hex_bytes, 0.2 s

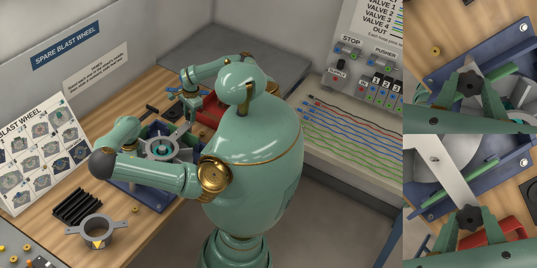R 17 1313 1499, 0 100 0, -61 0 79, 35. L -195 1312 1192, 1 100 0, -19 0 98, 35. Base. Camera 1438, 3 69 73, 100 -5 0

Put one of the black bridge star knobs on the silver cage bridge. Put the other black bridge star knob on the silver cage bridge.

7F87F584C800800800C6980D7F085C7E58047FFFFF800800800
